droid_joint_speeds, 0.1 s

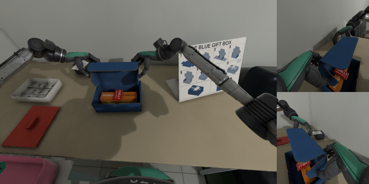R joints 63 25 -54 80 86 -58 6, 551 44 982, -28 47 -84, 76 64 11, 52, tips 15 13 124, 21 80 125, 4 80 125, -12 81 122, -27 83 109. L joints 46 59 -35 87 109 -63 -13, 531 243 986, -19 -52 -83, -86 50 -12, 53, tips 15 -13 125, 21 -81 125, 4 -80 125, -12 -81 122, -28 -83 110. Torso joints 282. Base. Head 3 45. Camera 119 5 1332, 65 4 -76, 6 -100 -1

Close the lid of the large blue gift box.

[-0.55, 0.42, -0.11, 0.83, -0.69, 0.84, -0.05, 0.47, 0.000, 0.000, 0.000, 0.000, 0.000, 0.000, 0.000, 0.000, 0.000, 0.000, 0.000, 0.000, 0.000, 0.000, 0.000, -0.90, 0.51, 0.15, 0.61, 0.46, 1.09, -0.91, 0.46, 0.000, 0.000, 0.000, 0.000, 0.000, 0.000, 0.000, 0.000, 0.000, 0.000, 0.000, 0.000, 0.000, 0.000, 0.000, 0.001, 0.000, 0.000, 0.00, 0.00, 0.00]
